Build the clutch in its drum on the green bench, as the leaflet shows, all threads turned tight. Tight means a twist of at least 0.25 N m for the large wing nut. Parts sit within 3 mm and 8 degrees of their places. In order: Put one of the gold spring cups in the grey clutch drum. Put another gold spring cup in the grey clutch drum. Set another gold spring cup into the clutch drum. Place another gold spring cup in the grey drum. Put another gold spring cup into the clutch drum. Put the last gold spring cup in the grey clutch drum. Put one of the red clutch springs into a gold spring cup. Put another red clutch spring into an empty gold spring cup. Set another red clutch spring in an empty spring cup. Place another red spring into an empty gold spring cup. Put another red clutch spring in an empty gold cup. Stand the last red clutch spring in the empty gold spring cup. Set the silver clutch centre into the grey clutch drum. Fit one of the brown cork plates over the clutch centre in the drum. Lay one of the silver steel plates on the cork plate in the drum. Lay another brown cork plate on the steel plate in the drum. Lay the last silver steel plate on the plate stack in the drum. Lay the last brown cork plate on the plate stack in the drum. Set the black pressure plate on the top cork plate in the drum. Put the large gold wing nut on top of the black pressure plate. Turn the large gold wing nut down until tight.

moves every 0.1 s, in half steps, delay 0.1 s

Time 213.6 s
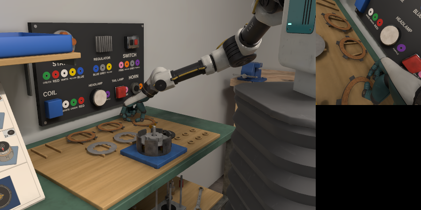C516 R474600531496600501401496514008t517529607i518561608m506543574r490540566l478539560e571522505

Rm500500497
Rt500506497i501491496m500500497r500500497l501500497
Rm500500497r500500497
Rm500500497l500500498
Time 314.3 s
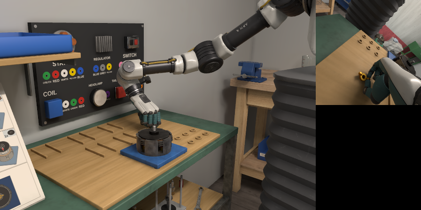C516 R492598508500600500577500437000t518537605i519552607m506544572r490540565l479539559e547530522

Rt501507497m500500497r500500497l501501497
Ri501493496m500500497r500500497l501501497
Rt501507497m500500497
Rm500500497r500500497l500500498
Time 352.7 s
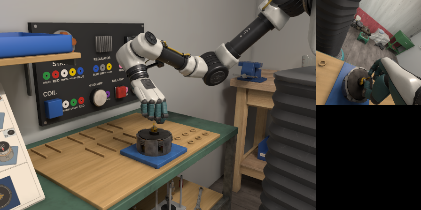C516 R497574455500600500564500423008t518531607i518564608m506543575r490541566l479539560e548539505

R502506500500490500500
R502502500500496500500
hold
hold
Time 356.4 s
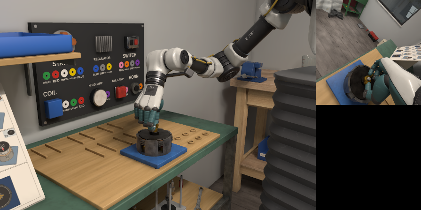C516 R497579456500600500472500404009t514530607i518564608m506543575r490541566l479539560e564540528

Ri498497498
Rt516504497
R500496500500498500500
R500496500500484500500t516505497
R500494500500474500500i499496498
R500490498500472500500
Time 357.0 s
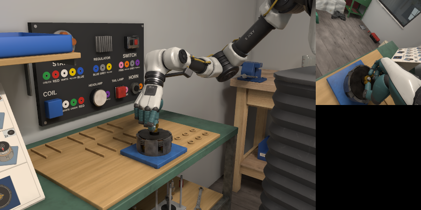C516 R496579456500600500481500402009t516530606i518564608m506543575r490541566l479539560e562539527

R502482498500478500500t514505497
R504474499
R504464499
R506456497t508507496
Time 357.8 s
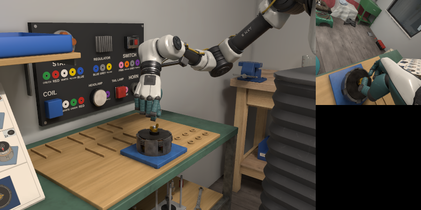C516 R497571456499600500494500400003t526534604i518562607m506543574r490541566l479539560e557535528

Rt493498501
Rt496499501i500501500
R502496500t498495501i500505500
R504484497t498484503i498516502
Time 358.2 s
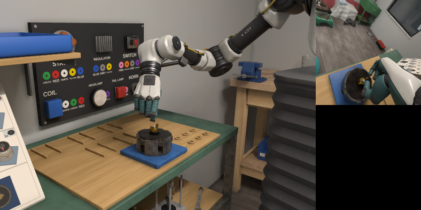C516 R496571456500600500493500400008t518531606i518564608m506543575r490541566l479539560e557534528

R505470495t497482511i497523515
R511468490t498480516i498520516
R520474485t499488512
R536476470
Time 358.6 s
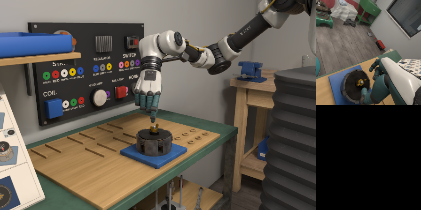C516 R498566455500600500493500400042t515508621i515589623m506543575r490541566l479539560e556533530

R552476458
R563476448t500499501
R565474446
R554476454t500499500
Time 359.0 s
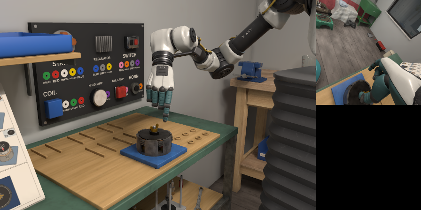C516 R509562446500600500493500400046t515505624i515590624m506543575r490541566l479539560e561541522

R539482466
R519490481
hold
hold
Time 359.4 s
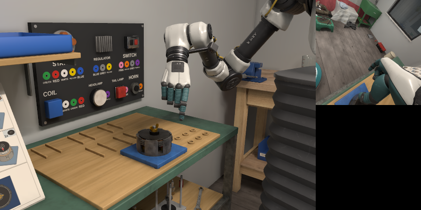C516 R516559440500600500493500400047t515504623i515590624m506543575r490541566l479539560e563546516

R502498500
hold
hold
hold
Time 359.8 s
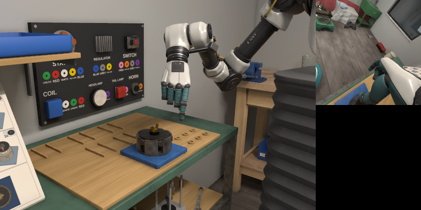C516 R516559440500600500493500400047t515504623i515590624m506543575r490541566l479539560e563546516

hold
hold
hold
hold
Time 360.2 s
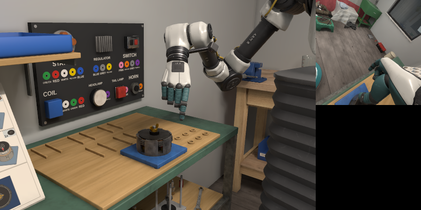C516 R516559440500600500493500400047t515504623i515590624m506543575r490541566l479539560e563546516

hold
hold
hold
hold
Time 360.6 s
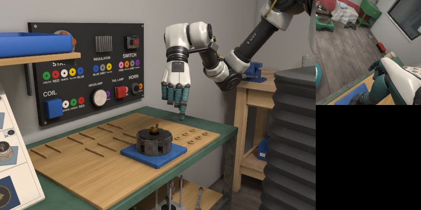C516 R516559440500600500493500400047t515504623i515590624m506543575r490541566l479539560e563546516

done
